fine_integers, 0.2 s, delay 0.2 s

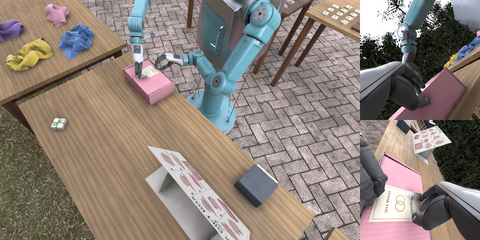R 533 -37 876, 11 -2 -99, 35 94 2, 27, tips 16 37 121, 18 92 125, 4 66 124. L 419 -40 857, 73 -19 -65, -63 17 -76, 17, tips 15 -29 125, 21 -64 125, 4 -58 125. Base. Camera 730 799 1669, -27 -48 -83, -90 43 4
53262,-3676,87612,5401,29798,52,2658,1619,3740,12111,1778,9152,12523,399,6644,12367,41917,-4007,85671,-14997,19594,-8952,1704,1522,-2882,12479,2084,-6406,12512,408,-5767,12528,0,0,0

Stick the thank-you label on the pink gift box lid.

52929,-3693,87425,5181,29915,9,823,1624,4062,12034,2078,8155,12622,403,6634,12362,42441,-3916,85203,-15070,19623,-8902,2433,1507,-2905,12475,2076,-6400,12519,383,-7357,12825,11,-12,-4
